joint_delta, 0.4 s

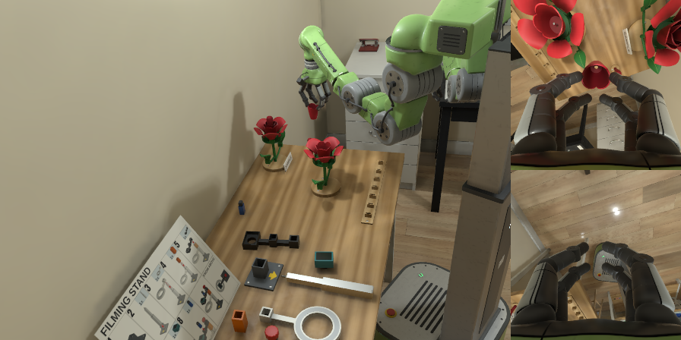R joints 56 -32 80 62 124 142 -121, 282 -496 168, 0 0 -100, -99 -17 0, 18, tips 18 -17 147, 18 17 147, -18 17 147, -18 -17 147. L joints -21 16 71 30 106 164 -54, 553 18 305, 0 0 -100, 100 -1 0, 36, tips 19 26 146, 18 -27 147, -18 -14 143, -18 13 143. Torso joints 752. Base. Camera -434 1219 1094, 63 -54 -56, -71 -69 -14

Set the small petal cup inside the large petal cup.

R504502499498502499497501i500500500m500500500r500500500 L498498503499498501501485t500490497i500514496m500500500r500500500 B496491516
